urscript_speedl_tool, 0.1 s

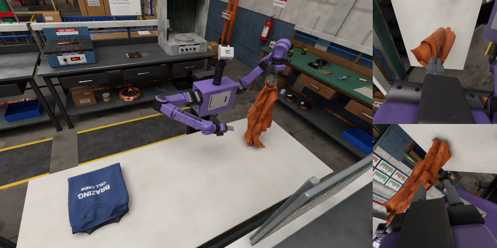R 345 818 868, 81 42 41, -57 73 37, 50. L 568 516 986, 7 99 -14, -21 15 97, 3. Base. Camera 1909, 5 67 74, 100 -7 0

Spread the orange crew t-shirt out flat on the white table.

speedl(in_tool([-0.002, -0.006, 0.026, 0.14, -0.27, 0.57]), a=5) # right
rq_move(120) # right
speedl(in_tool([0.002, 0.000, -0.010, 0.02, -0.02, -0.13]), a=5) # left
rq_move(255) # left
set_base([0.000, 0.000, 0.00])
